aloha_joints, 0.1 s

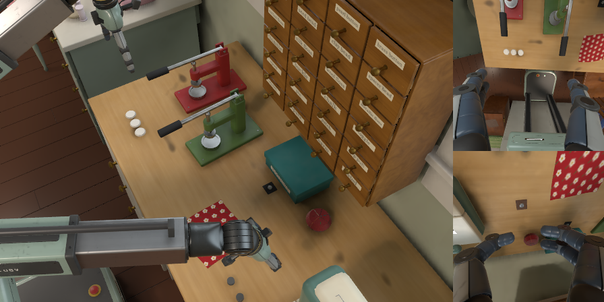R joints 23 83 184 20 -66 -122, 697 -362 141, 39 17 -90, -9 98 15, 38, tips 0 -30 133, 12 25 130, -12 25 130. L joints 4 111 155 0 -111 86, 587 206 395, 0 0 -100, 0 -100 0, 126, tips 0 75 145, 12 -74 147, -12 -74 147. Torso joints 686. Camera 424 -775 1204, 25 54 -80, 88 -47 -5
[0.068, 1.933, 0.155, 0.000, -1.933, 1.503, 1.00, 0.000, 0.075, 0.145, 0.012, -0.074, 0.147, -0.012, -0.074, 0.147, 0.401, 1.448, 0.184, 0.348, -1.160, -2.124, 0.30, 0.000, -0.030, 0.133, 0.012, 0.025, 0.130, -0.012, 0.025, 0.130, 0.686]

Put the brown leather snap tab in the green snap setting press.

[0.068, 1.933, 0.155, -0.001, -1.933, 1.503, 1.00, 0.000, 0.075, 0.145, 0.012, -0.074, 0.147, -0.012, -0.074, 0.147, 0.400, 1.351, 0.193, 0.424, -1.001, -2.194, 0.32, 0.000, -0.030, 0.130, 0.012, 0.027, 0.131, -0.012, 0.027, 0.131, 0.686]
